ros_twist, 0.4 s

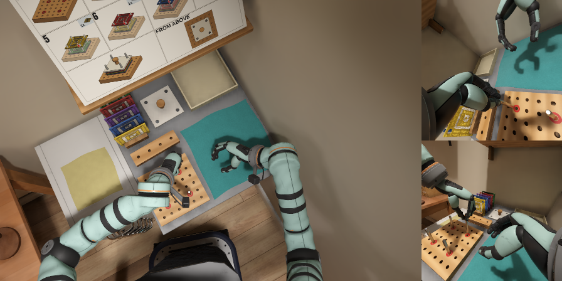R 429 -161 135, -25 59 -77, 92 39 0, 30, tips 13 18 105, 18 60 105, 4 61 105. L 445 -34 115, 1 0 -100, -91 42 -1, 0, tips 13 -34 105, 20 -43 106, 5 -46 105. Base. Camera 275 -95 1147, 22 -5 -97, -19 -98 1

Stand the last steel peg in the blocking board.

right_twist: {linear: {x: 0.000, y: 0.000, z: 0.000}, angular: {x: 0.00, y: 0.00, z: 0.00}}
right_gripper: {position: 0.030}
right_thumb: {thumb_x: 0.000, thumb_y: 0.000, thumb_z: 0.000}
right_index: {index_x: 0.000, index_y: 0.000, index_z: 0.000}
right_middle: {middle_x: 0.000, middle_y: 0.000, middle_z: 0.000}
left_twist: {linear: {x: -0.006, y: 0.000, z: 0.002}, angular: {x: 0.00, y: 0.00, z: 0.00}}
left_gripper: {position: 0.000}
left_thumb: {thumb_x: 0.000, thumb_y: 0.000, thumb_z: 0.000}
left_index: {index_x: 0.000, index_y: 0.000, index_z: 0.000}
left_middle: {middle_x: 0.000, middle_y: 0.000, middle_z: 0.000}
cmd_vel: {linear: {x: 0.000, y: 0.000}, angular: {z: 0.000}}
